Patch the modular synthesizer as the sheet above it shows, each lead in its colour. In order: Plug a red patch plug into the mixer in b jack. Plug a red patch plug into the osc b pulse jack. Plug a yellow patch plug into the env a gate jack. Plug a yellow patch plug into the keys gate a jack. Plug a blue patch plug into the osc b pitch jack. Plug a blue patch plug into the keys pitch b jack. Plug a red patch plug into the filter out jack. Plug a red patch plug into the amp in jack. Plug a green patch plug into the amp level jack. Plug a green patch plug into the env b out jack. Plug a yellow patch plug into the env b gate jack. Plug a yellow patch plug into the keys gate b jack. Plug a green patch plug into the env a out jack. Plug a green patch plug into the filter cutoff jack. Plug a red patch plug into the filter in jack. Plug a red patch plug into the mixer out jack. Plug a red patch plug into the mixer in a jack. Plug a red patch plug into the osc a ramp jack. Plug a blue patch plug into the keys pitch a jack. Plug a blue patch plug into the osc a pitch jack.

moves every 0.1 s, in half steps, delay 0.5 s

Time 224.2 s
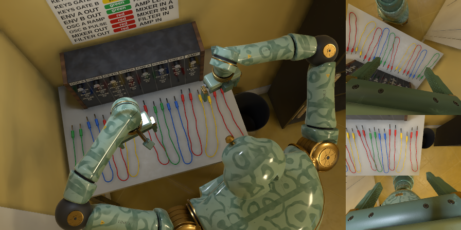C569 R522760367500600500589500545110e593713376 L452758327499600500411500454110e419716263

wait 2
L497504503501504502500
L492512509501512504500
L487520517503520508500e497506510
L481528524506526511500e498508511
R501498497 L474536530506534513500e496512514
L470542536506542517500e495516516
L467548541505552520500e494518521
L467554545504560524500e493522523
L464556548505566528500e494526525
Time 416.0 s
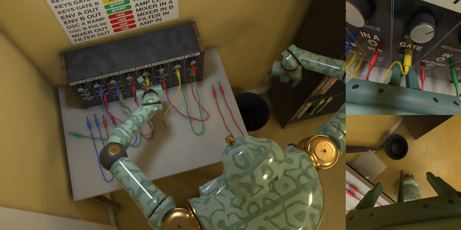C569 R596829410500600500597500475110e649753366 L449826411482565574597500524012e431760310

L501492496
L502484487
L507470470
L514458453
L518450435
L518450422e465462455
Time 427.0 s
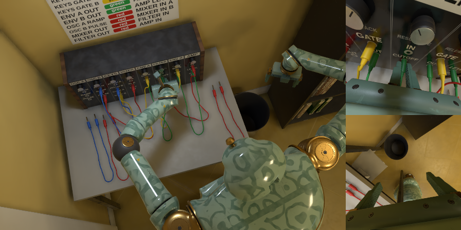C569 R596829409500600500597500475110e649753365 L466826415484567573598499522012e441760318

hold
hold
L501498496500500500511
hold
hold
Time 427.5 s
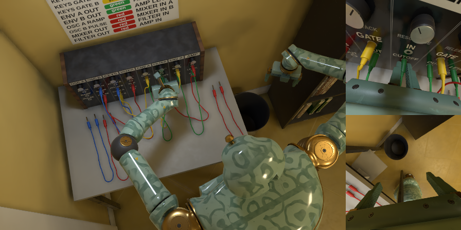C569 R596830410500600500597500475110e649753365 L466826415484565574598500522012e440761317

hold
L501496497
L503488490
L506476479
L509466463
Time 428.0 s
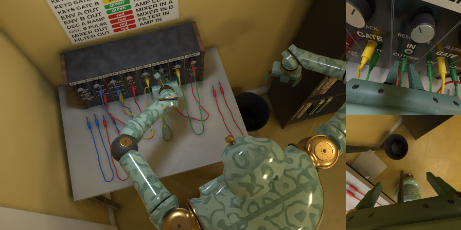C569 R596829410500600500597500475110e649753365 L466826415484565574598499522023e440761317

L513458447e471464476
L518452430e466458469
L524454422
L532462421
L547480433500502500500
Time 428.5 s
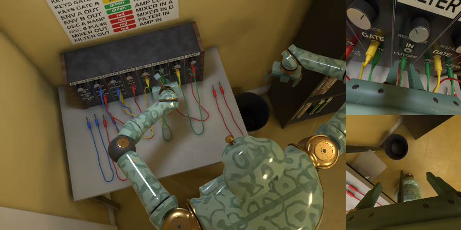C569 R596830410500600500597500475110e649753365 L467822411484565574598499522023e437758315

L563498451
L580516468500504500500
L593530483500504500500
L600540489500504500500
L600542491500504500500
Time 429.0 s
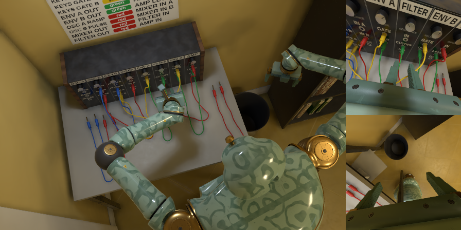C569 R596830410500600500597500475110e649753366 L474812392484565574598499521023e430750308

L600540489500506500500
L600540489500506500500
L598540490
L596540490500504500500e579536532
L586542498500506500500
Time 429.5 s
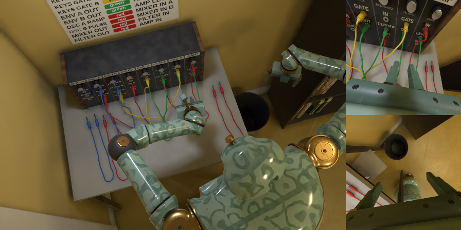C569 R596830410500600500597500475110e649753366 L497820387486565575598500518023e442758319

L568542508
L544544523
L519546538
L503546546
L495544546
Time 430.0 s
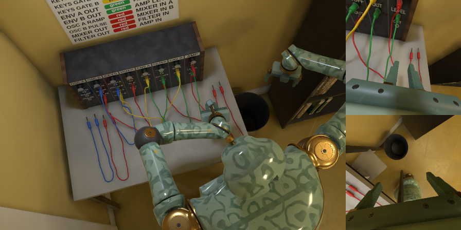C569 R596830410500600500597500475110e649753365 L522831385489565575599500514023e462768328

L492536539499502498500
L493524528
L495512516
hold
L498500501
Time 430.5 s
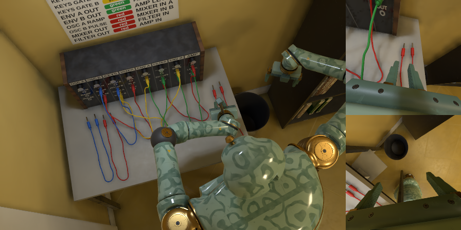C569 R596830410500600500597500475110e649753365 L528843395490565576599500513023e473775329

hold
hold
L498502507
L497508516e507516496
L495516529500498500500e514526493
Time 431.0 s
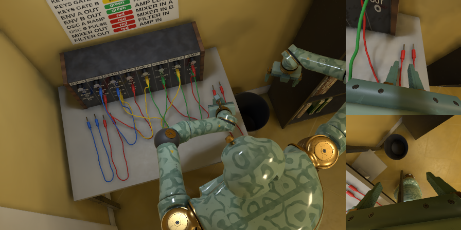C569 R596830410500600500597500475110e649753365 L528846399491565575599499512023e474777328

L494520538500496500500e525528493
L495526542e532530493
L495528540500498500500e533534491
L493528530
L496524520
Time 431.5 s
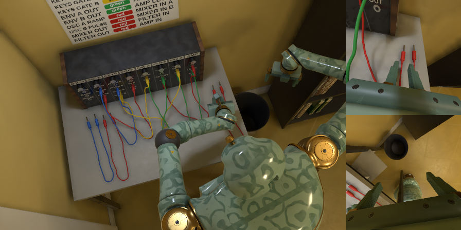C569 R596829410500600500597500475110e649753365 L527848402490565575599500513023e476780328

L498518511
L500512506e512516492
hold
L498506501500500500476
hold
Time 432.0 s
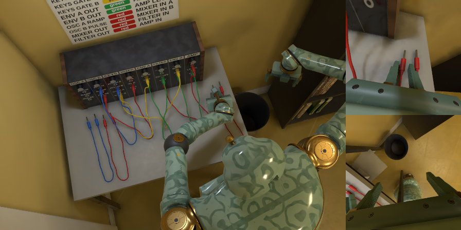C569 R596830410500600500597500475110e649753365 L526855411489565575599500515023e484787326

hold
hold
hold
L504500494
L505494484
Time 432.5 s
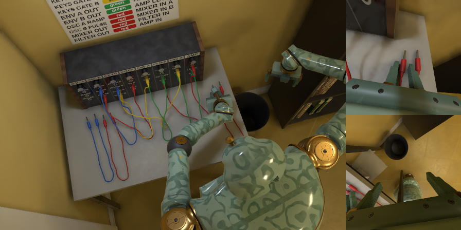C569 R596829410500600500597500475110e649753366 L525855412488565575599500515012e485788325

L505480466
L507464453
L508450444
L509440440
L507424447
L505410458
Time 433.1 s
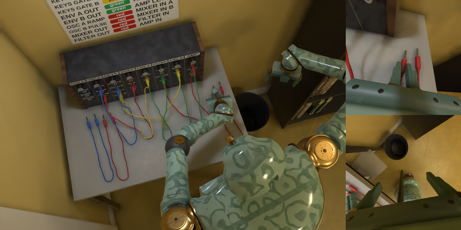C569 R596830410500600500597500475110e649753365 L526854408489565575599500515012e481788325

L497404472500498500500e469458508
L485402482e467452509
L467410490501498502500
L445424493501498502500
L421440497500496500500
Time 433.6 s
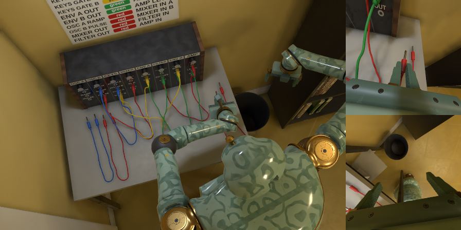C569 R596830410500600500597500475110e649753365 L528838395489565575599500514012e469783325

L407456500500496500500
L396472500500496500500
L394486500501496502500
L392494499501496502500
L392500499500496500500
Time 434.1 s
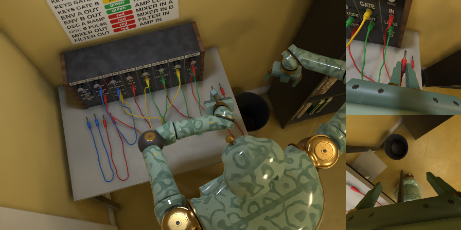C569 R596830410500600500597500475110e649753365 L518817392488565575599500516012e456772325

L395504502500496500500
L405508505500496500500
L419510515501496502500
L438510528
L460508537500498500500
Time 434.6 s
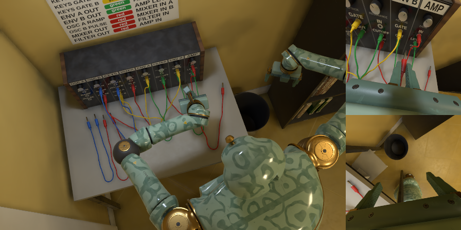C569 R596830410500600500597500475110e649753365 L490814392485565574598500520012e436768313

L478504539
L490500533
L495498523
hold
L499498503
